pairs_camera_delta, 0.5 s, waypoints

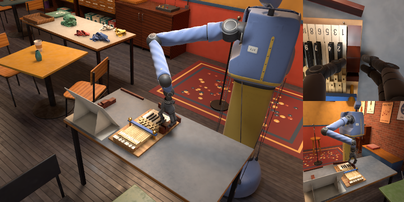R 113 157 1967, -2 83 55, 76 37 -53, 41, tips 0 -32 176, 15 32 178, -15 32 178. Base. Camera 1293, 2 -84 -55

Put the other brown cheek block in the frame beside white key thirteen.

position x=+1 y=-60 z=-37 grip=+1 thumb thumb_x=+0 thumb_y=-1 thumb_z=+1 index index_x=+0 index_y=+0 index_z=+0 middle middle_x=+0 middle_y=+0 middle_z=+0 | base forward=+0 left=+0 turn_left=+0.1
